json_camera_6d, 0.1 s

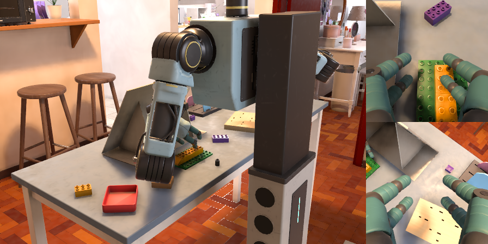R 178 -227 1524, -62 75 24, -5 -34 94, 44, tips 19 -30 131, 19 30 131, -19 30 131, -19 -30 131. L 27 64 1339, 46 47 75, 78 20 -60, 43, tips 19 30 131, 19 -30 131, -19 -30 131, -19 29 131. Base. Camera 1353, -1 -94 -33
{"right": {"position": [0.178, -0.227, 1.524], "rotation": [-0.781, -0.573, -0.249, -0.051, -0.339, 0.939], "gripper": 0.044, "thumb": [0.019, -0.030, 0.131], "index": [0.019, 0.030, 0.131], "middle": [-0.019, 0.030, 0.131], "ring": [-0.019, -0.030, 0.131]}, "left": {"position": [0.027, 0.064, 1.339], "rotation": [0.429, -0.861, 0.273, 0.776, 0.197, -0.599], "gripper": 0.043, "thumb": [0.019, 0.030, 0.131], "index": [0.019, -0.030, 0.131], "middle": [-0.019, -0.030, 0.131], "ring": [-0.019, 0.029, 0.131]}, "base": [0.000, 0.000, 0.000]}

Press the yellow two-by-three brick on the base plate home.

{"right": {"position": [0.178, -0.227, 1.524], "rotation": [-0.781, -0.573, -0.249, -0.051, -0.339, 0.940], "gripper": 0.044, "thumb": [0.019, -0.030, 0.131], "index": [0.019, 0.030, 0.131], "middle": [-0.019, 0.029, 0.131], "ring": [-0.019, -0.031, 0.132]}, "left": {"position": [0.026, 0.070, 1.341], "rotation": [0.433, -0.859, 0.275, 0.776, 0.200, -0.598], "gripper": 0.044, "thumb": [0.019, 0.030, 0.131], "index": [0.019, -0.030, 0.131], "middle": [-0.019, -0.030, 0.131], "ring": [-0.019, 0.030, 0.131]}, "base": [0.000, 0.000, 0.000]}
